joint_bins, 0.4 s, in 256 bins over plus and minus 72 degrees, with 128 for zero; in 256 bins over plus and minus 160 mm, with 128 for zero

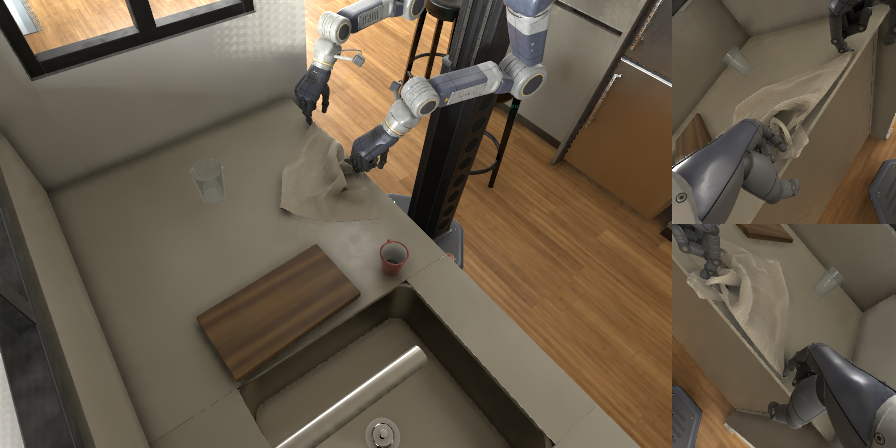R joints -9 -16 -2 108 3 -60 -7, 357 -133 973, -10 -3 -99, 95 28 -10, 28, tips 15 17 124, 15 77 126, 6 43 74, -10 40 66, -22 39 60. L joints 1 -15 -10 107 7 -61 -18, 360 114 974, -8 3 -100, -91 41 8, 28, tips 15 -17 125, 15 -77 126, 6 -43 75, -10 -40 66, -22 -39 59. Torso joints 825. Camera 911 728 1795, -36 -49 -79, -82 57 2

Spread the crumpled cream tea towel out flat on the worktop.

128 128 128 128 128 128 128 71 128 128 128 127 127 128 128 128 128 128 128 128 128 128 128 128 128 128 131 128 125 128 72 128 128 128 128 128 128 128 128 128 128 128 128 128 128 128 128
